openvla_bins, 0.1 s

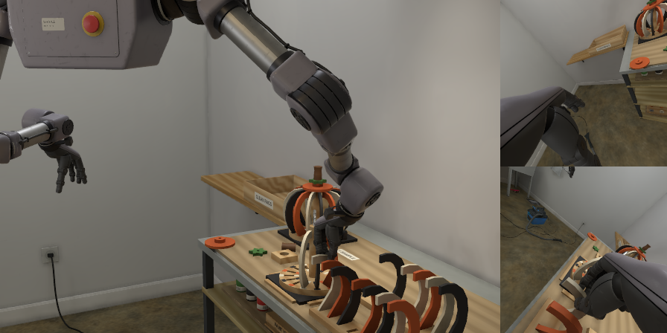R 186 219 1504, 0 97 23, -46 -21 86, 7, tips 15 36 124, 21 59 125, 5 57 126, -11 40 66, -27 37 59. L -523 52 1826, 0 98 21, -29 21 -93, 96, tips 15 12 123, 26 -105 124, 5 -106 125, -16 -106 122, -40 -102 103. Base. Camera 697, 0 -98 -21

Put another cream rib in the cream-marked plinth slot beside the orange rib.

128 127 128 128 128 128 0 128 125 128 128 128 128 128 126 128 128 128 128 128 128 128 128 128 128 128 128 128 255 128 128 128 128 128 128 128 128 128 128 128 128 128 128 128 128 128 128
